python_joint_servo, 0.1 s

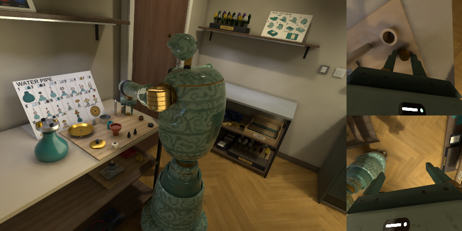R joints 91 14 87 122 53 122 3, 192 -569 175, 0 0 -100, 0 -100 0, 110. L joints 90 -15 -110 37 122 -85 38, 557 -70 29, 0 0 -100, -64 -77 0, 39. Torso joints 279. Base. Camera -384 918 716, 44 -78 -44, -83 -54 13
right.servo_j([1.589, 0.250, 1.526, 2.121, 0.921, 2.131, 0.045])
right.gripper.move(0.110)
left.servo_j([1.566, -0.267, -1.924, 0.654, 2.136, -1.483, 0.662])
left.gripper.move(0.039)
torso.move(0.279)
base.move(0.000, 0.000, 0.000)

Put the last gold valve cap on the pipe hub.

left.servo_j([1.565, -0.270, -1.923, 0.647, 2.138, -1.486, 0.659])
left.gripper.move(0.000)
